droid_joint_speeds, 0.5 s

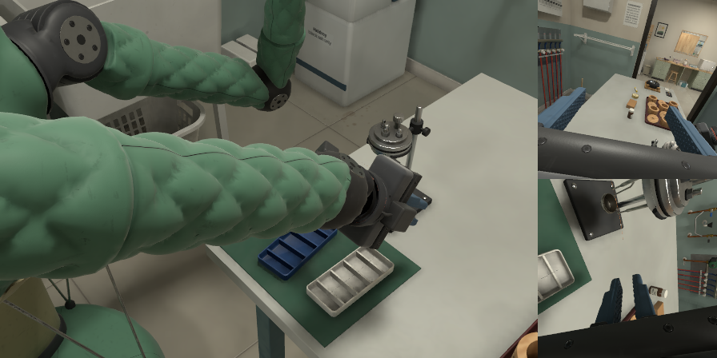R joints 128 9 -128 111 -127 12 -16, 707 244 117, 34 69 -64, 22 60 77, 16. L joints 24 50 43 133 -108 83 9, 539 570 393, 98 -20 -7, -20 -98 0, 110. Torso joints 489. Camera 805 -330 698, -36 63 -68, 88 48 -2

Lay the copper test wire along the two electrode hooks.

[0.02, 0.01, -0.03, -0.01, 0.01, -0.04, -0.01, 0.85, 0.00, 0.00, 0.00, 0.00, 0.00, 0.00, 0.00, 0.00, 0.000]
